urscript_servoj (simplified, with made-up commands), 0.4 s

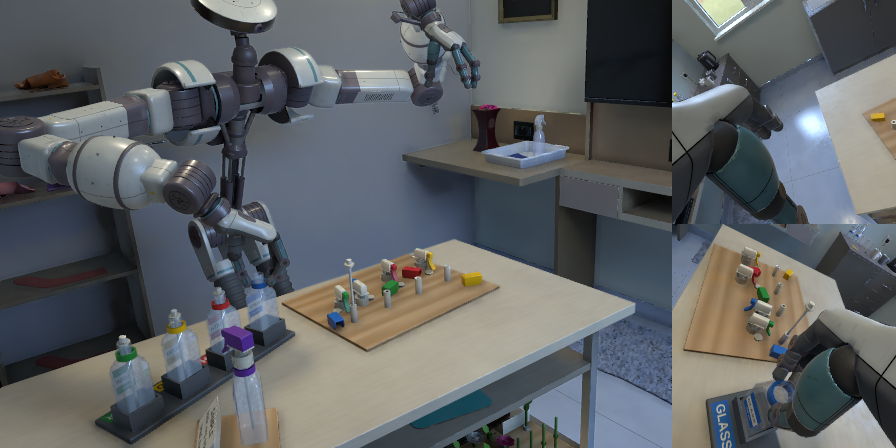R joints 105 79 -97 107 110 -52 -40, 598 -385 155, -5 -1 -100, 51 86 -3, 28, tips 21 32 154, 33 80 155, 9 81 154. L joints 78 71 -21 128 77 -102 43, 543 365 468, 0 0 -100, -100 0 0, 119, tips 21 14 152, 30 -130 154, 6 -130 154. Torso joints 508. Base. Camera 1637 -1059 656, -72 63 -31, 68 73 -9
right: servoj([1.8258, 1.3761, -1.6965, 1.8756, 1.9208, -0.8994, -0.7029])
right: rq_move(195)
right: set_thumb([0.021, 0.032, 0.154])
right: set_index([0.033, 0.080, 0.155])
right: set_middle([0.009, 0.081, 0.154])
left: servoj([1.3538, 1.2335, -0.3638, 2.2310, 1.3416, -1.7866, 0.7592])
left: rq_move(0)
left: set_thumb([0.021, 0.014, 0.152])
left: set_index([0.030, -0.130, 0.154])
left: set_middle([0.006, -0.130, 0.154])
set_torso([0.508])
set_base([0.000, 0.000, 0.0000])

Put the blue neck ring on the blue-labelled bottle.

right: servoj([1.8283, 1.3781, -1.6916, 1.8788, 1.9196, -0.9069, -0.6973])
right: rq_move(227)
right: set_thumb([0.020, 0.038, 0.153])
right: set_index([0.033, 0.079, 0.154])
right: set_middle([0.009, 0.078, 0.153])
left: servoj([1.3544, 1.2346, -0.3625, 2.2316, 1.3429, -1.7867, 0.7594])
set_base([0.000, 0.000, 0.0001])
